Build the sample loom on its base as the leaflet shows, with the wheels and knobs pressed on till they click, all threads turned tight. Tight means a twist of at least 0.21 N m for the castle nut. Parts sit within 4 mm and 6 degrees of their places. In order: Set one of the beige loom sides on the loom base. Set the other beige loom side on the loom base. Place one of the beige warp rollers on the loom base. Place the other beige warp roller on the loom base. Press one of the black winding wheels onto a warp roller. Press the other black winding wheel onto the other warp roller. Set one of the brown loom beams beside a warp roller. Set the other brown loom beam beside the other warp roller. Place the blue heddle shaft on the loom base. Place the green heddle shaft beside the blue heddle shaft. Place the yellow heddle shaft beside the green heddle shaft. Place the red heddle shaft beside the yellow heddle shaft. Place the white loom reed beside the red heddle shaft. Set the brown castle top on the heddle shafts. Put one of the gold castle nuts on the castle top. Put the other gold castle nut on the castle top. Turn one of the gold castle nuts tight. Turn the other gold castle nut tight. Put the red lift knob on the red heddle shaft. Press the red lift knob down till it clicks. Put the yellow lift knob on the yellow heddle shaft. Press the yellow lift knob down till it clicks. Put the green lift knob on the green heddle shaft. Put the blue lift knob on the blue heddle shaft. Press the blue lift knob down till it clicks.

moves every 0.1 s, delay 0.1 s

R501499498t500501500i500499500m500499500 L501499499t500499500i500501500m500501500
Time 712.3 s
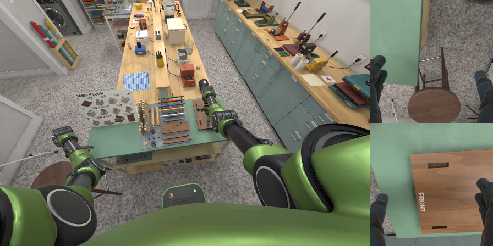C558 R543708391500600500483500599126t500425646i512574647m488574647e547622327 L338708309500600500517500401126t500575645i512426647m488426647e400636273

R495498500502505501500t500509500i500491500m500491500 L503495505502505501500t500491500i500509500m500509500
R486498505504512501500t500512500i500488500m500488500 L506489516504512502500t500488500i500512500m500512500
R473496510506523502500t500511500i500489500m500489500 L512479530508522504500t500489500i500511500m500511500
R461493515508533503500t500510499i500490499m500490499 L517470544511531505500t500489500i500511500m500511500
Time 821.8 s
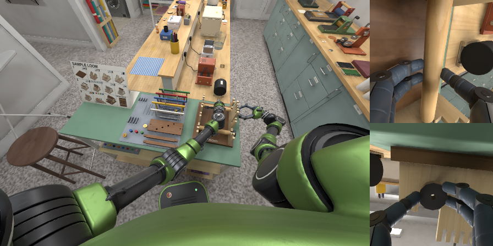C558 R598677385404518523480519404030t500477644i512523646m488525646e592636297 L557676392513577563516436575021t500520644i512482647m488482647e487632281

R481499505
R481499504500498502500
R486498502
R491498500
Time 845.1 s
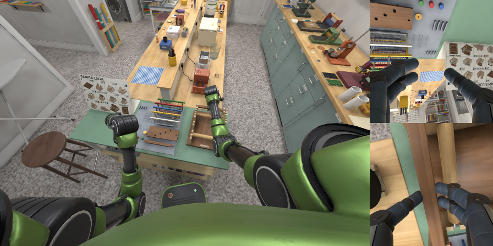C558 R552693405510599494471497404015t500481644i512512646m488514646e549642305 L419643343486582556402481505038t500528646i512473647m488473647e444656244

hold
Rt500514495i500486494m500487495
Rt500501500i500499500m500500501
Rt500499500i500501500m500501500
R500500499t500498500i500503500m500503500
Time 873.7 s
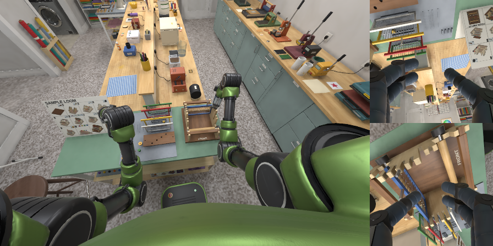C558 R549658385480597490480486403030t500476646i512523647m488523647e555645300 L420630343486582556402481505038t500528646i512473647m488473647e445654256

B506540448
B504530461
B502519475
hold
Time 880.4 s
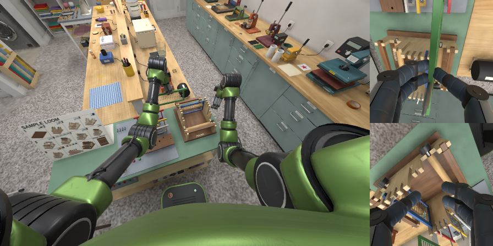C558 R549658384480597490480486403030t500476646i512523647m488523647e555645298 L479645401521598494474511596001t500510644i512491646m488491646e456622308

L586483494
L581489496501499500500
L572496497
L553506498501498500500
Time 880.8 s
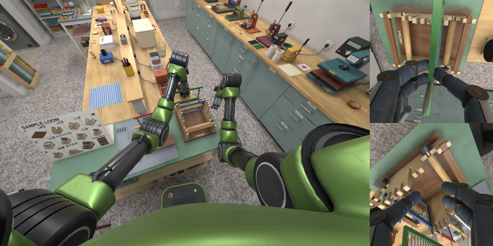C558 R549658384480597490480486403030t500476646i512523647m488523647e554645298 L504640400521598494474511596001t500510644i512491646m488491646e469615310

L533513499501497500500
L516513499
hold
hold
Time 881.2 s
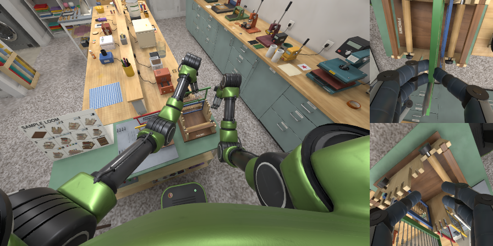C558 R549658384479597490480486403030t500476646i512523647m488523647e554645298 L515643400520598495471511595001t500510644i512491646m488491646e476611309

L500500498500500500500t500472483i500525486m500526486
hold
hold
L497500496500500496500
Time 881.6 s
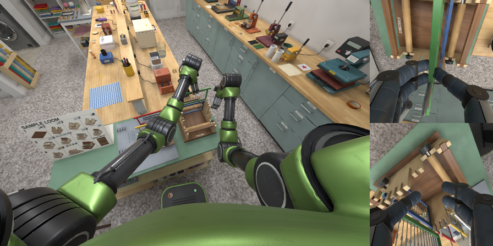C558 R549658384479597490480486403030t500476646i512523647m488523647e554645298 L516644400520598495471511595001t500510644i512491646m488491646e476611309

L496502495500501492500
L495506495500501492500
L496508496500501494500
L494509496
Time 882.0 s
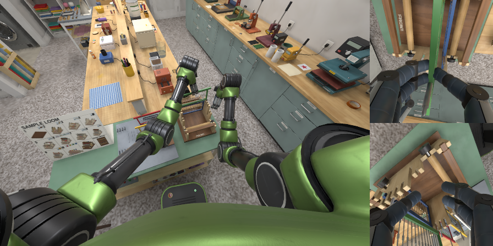C558 R549658384479597490480485403030t500476646i512523647m488523647e554645298 L515645399525597495472512595001t500510644i512491646m488491646e474614308

L493509496
L494508497500500499500
L496509497
L498510498500500500500
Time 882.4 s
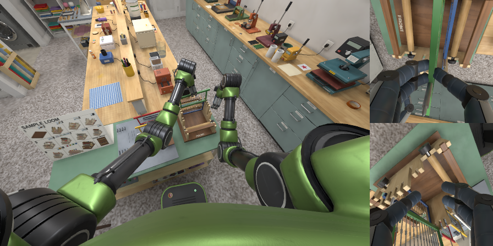C558 R549658384479597490480486403030t500476646i512523647m488523647e554645298 L514648399528596495473513595001t500510644i512491646m488491646e473616307

L500511499499500502500
L503513500499500504500
L506516500498500505500
L507523501498500506500
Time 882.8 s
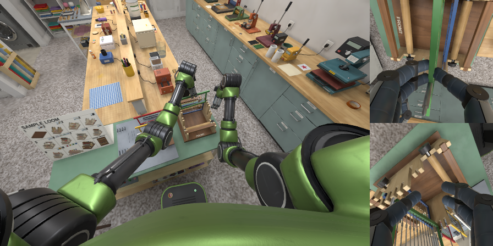C558 R549658384479597490480486403030t500476646i512523647m488523647e554645298 L514652399526596494473513595001t500510644i512491646m488491646e473617307

L506528502499500506500
L504534503
L501537503
L499536502
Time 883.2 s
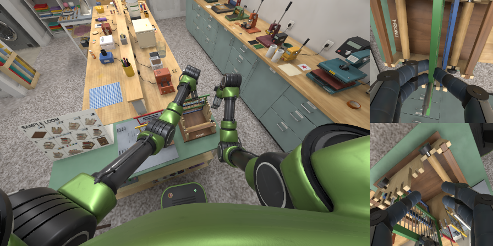C558 R549658384479597490480486403030t500476646i512523647m488523647e554645298 L516661400520598492472514595001t500510644i512491646m488491646e475614308

L498530500
L498520499500500500500
hold
hold
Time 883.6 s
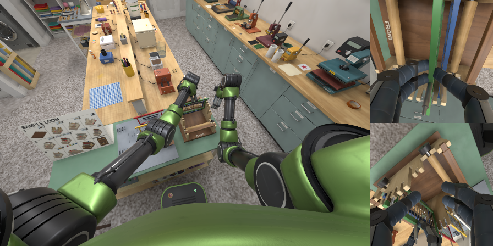C559 R549658384479597490480486403030t500476646i512523647m488523647e554645298 L516670401520598492472513595001t500510644i512491646m488491646e475613308

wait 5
L498498498
hold
hold
hold
L498499499500499500500
L499500499
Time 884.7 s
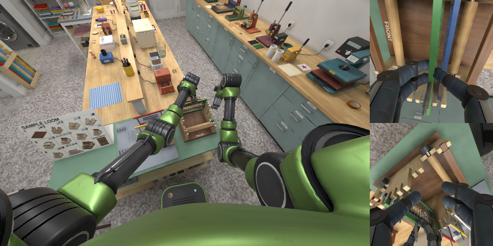C558 R549658384479597490480486403030t500476646i512523647m488523647e554645298 L516671401520598492472514595001t500510644i512491646m488491646e475613308

L499505499501499500500
L499510499t500472484i500526485m500526485
L499515498
L499518498
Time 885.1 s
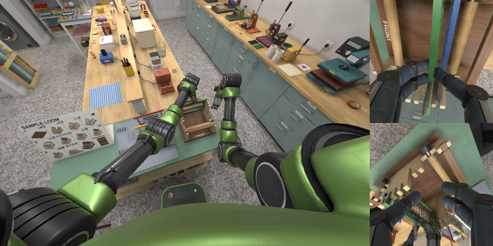C558 R549658384479597490480486403030t500476646i512523647m488523647e554645298 L516672401520598493471513595001t500510644i512491646m488491646e475613308

L499516498
L499514498
hold
hold
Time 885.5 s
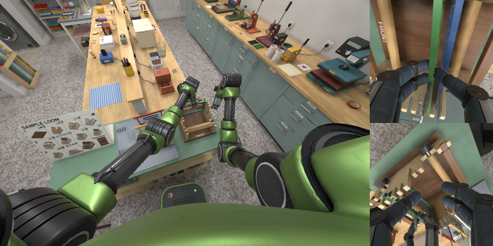C558 R549658384479597490480486403030t500476646i512523647m488523647e554645298 L516677401520598493471513595001t500510644i512491646m488491646e476613308

hold
L498501498
hold
hold
Lt500485493i500514493m500514493
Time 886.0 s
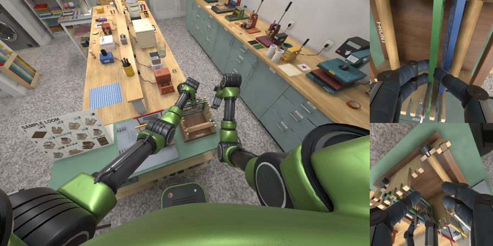C558 R549658385479597490480486403030t500476646i512523647m488523647e554645299 L516678401520598493471513595001t500510644i512491646m488491646e476613309

Lt500501500i500501500m500501500
Lt500502500i500499500m500499500
Lt500503500i500498500m500498500
Lt500503500i500497499m500498499
hold
Lt500504501i500499500m500499500
Lt500505501
Lt500505502
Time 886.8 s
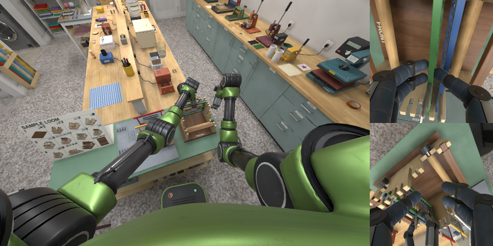C558 R549658385479597490480486403030t500476646i512523647m488523647e554645299 L516678401520598493471513595007t500511643i512487646m488488647e476613309

Lt500506502
hold
Lt500506502
Lt500507503
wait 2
Lt500507502
Lt500507502
L495494500t500511503i500497500m500496500
L489482500499501500500t500513503i500496500
L473472501t500514503
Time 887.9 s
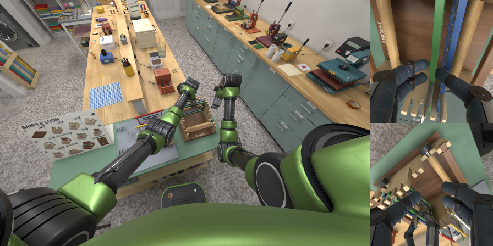C558 R549658385479597490480486403030t500476646i512523647m488523647e554645299 L516678401520598492471513595011t500514644i512486646m488486647e475613309

L450465504500501501500t500514503
L428468500499501502500t500508501
L416479492498501503500t500495499
L411490482498500503500t500491498
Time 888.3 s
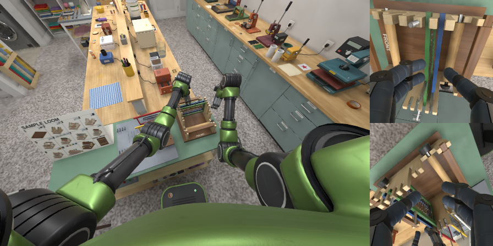C559 R549658384479597490480485403030t500476646i512523647m488523647e554645298 L501669401519598492472514595026t500527647i512484646m488484647e469618307

L411501473498499503500
L414511464498498503500
L417517458498498503500
L419521453498498503500
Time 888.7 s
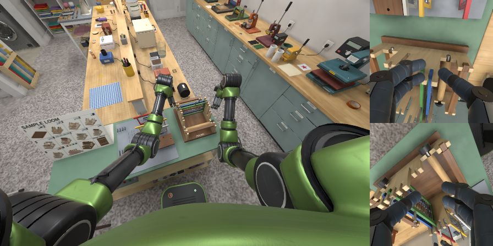C558 R549658384479597490480486403030t500476646i512523647m488523647e555645298 L475670394516598490470514594018t500518645i512484646m488484647e457629301

L421524451499498503500
L425525450500498503500
L430526451501498503500
L442527458502498502500
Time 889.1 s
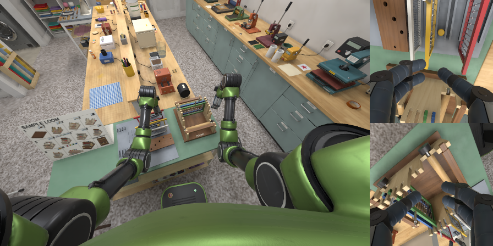C558 R549658385479597490480485403030t500476646i512523647m488523647e555645298 L451677380514599490468514594017t500518645i512484646m488484647e447641287

L458528468502498502500
L474524480502499501500
hold
L495507495
